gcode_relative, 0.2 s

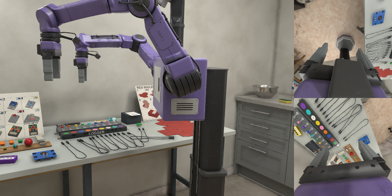R 503 -347 372, 0 0 -100, 0 100 0, 94. L 537 150 429, 0 0 -100, 0 -100 0, 94. Base. Camera 283 1118 503, -10 -98 -16, -100 9 1

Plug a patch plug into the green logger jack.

T1 G91 G1 X6.5 Y-5.3 Z-15.6 A-4.6 B1.6 C5.6 S94.0
